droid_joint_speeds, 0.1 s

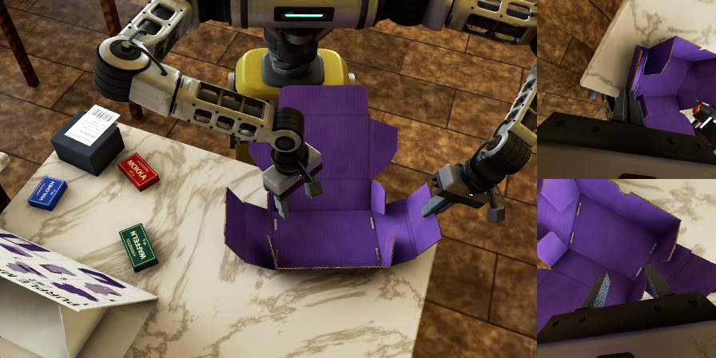R joints 101 21 -110 107 -86 63 44, 389 -11 128, 4 15 -99, 64 -76 -9, 62. L joints 84 73 -100 107 -72 61 26, 394 265 99, 1 -45 -89, 1 -89 45, 2. Torso joints 422. Base. Camera 984 -91 987, -61 2 -80, 1 100 2

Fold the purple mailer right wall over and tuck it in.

[0.02, 0.33, -0.07, 0.40, -0.25, -0.08, -1.08, 0.30, 0.00, 0.00, 0.00, 0.00, -0.01, 0.00, 0.01, 1.00, 0.001, 0.000, 0.000, 0.00]
